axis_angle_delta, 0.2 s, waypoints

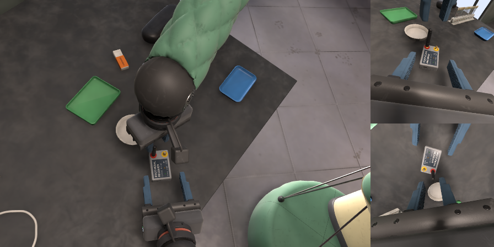R 705 -277 110, 0 0 -100, 92 40 0, 30. L 697 -206 51, -7 -91 -40, -100 8 0, 67. Camera 785 -43 700, -22 -40 -89, -96 22 14

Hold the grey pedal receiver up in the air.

right position: 0.0 0.0 -0.7; rotation: 0.27 -0.01 -0.96 1.7
left position: 0.1 -0.1 -0.6; rotation: 0.64 0.75 0.15 0.1
